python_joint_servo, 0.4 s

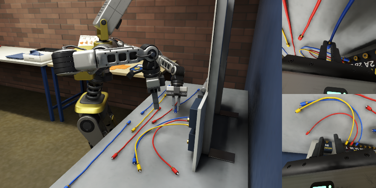R joints 45 108 -36 121 103 -84 20, 312 -430 207, 14 0 -99, 0 100 0, 28. L joints 76 -1 -88 70 92 -61 -33, 434 -168 58, -8 -49 -87, 99 -16 0, 12. Torso joints 427. Base. Camera 264 -1227 569, -1 93 -37, 100 1 -1
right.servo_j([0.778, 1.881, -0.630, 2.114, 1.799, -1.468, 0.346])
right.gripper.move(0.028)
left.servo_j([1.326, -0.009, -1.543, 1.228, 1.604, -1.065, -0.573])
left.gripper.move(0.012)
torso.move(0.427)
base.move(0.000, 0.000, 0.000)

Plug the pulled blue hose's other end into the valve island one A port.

right.servo_j([0.778, 1.881, -0.628, 2.114, 1.799, -1.469, 0.346])
left.servo_j([1.404, 0.054, -1.586, 1.395, 1.452, -0.998, -0.086])
left.gripper.move(0.000)
